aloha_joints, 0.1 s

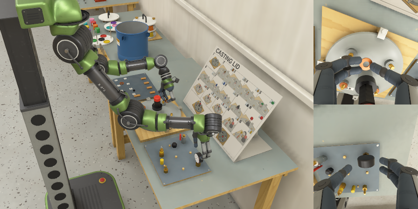R joints 29 27 68 37 -113 69, 562 -418 928, 0 0 -100, 2 -100 0, 63, tips 0 -41 145, 12 40 147, -12 40 146. L joints -13 18 78 39 -79 115, 577 26 909, -2 -6 -100, 22 -97 5, 15, tips 0 17 130, 12 -16 131, -12 -15 131. Torso joints 734. Base. Camera -10 -1317 1987, 29 74 -60, 93 -36 1
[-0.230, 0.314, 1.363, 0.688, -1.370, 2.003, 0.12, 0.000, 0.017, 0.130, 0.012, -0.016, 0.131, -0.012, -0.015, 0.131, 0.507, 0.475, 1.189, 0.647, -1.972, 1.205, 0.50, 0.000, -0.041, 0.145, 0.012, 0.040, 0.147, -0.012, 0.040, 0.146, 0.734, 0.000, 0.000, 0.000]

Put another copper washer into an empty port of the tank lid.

[-0.356, 0.356, 1.274, 0.675, -1.276, 2.004, 0.00, 0.000, 0.013, 0.128, 0.012, -0.012, 0.129, -0.012, -0.013, 0.130, 0.507, 0.475, 1.189, 0.648, -1.972, 1.205, 0.50, 0.000, -0.041, 0.145, 0.012, 0.040, 0.147, -0.012, 0.040, 0.146, 0.734, 0.000, 0.000, 0.000]
